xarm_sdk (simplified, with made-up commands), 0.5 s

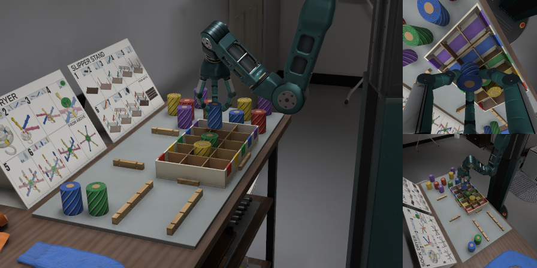R 360 -159 161, 1 0 -100, -3 100 0, 40, tips 0 -29 151, 25 14 151, -24 14 151. Base. Camera 341 1418 729, 4 -92 -39, -100 -3 -2
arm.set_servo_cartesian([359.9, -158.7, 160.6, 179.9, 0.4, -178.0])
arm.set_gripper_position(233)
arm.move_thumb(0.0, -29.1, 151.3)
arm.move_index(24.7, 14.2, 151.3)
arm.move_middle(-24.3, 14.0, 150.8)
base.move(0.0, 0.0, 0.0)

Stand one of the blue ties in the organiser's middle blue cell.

arm.set_servo_cartesian([353.9, -161.2, 146.8, 179.9, 0.0, -178.2])
arm.set_gripper_position(149)
arm.move_thumb(0.0, -21.9, 148.4)
arm.move_index(13.4, 7.8, 146.8)
arm.move_middle(-15.4, 10.1, 147.8)
base.move(-0.1, 0.0, 0.0)
